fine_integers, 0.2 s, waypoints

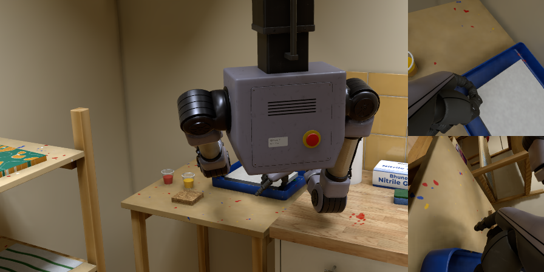R 507 -91 37, 51 23 -83, -30 95 8, 69, tips 16 -11 123, 26 104 125, 5 44 74, -11 40 66, -27 37 59. L 642 30 67, -22 -78 -58, -68 -31 67, 0, tips 33 -78 94, 26 -110 121, 5 -40 64, -11 -38 59, -27 -36 54. Base. Camera -1398 395 837, 95 -12 -29, -14 -99 -4
50661,-9120,3659,-3620,25389,2147,6945,1581,-1071,12275,2576,10389,12497,500,4359,7417,-1131,4011,6586,-2701,3748,5950,64179,2976,6733,19894,-9341,1875,0,3267,-7810,9448,2649,-11045,12111,500,-4008,6405,-1125,-3775,5858,-2683,-3612,5422,0,0,0

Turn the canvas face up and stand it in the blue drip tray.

50649,-9129,3702,-3732,25343,2212,6616,1159,-739,12335,2580,10475,12483,500,4352,7398,-1121,3955,6571,-2687,3739,5907,64115,2814,6692,19793,-9386,1770,0,3263,-7816,9444,2541,-10070,12353,500,-4000,6419,-1104,-3780,5850,-2650,-3607,5462,-3,-3,3
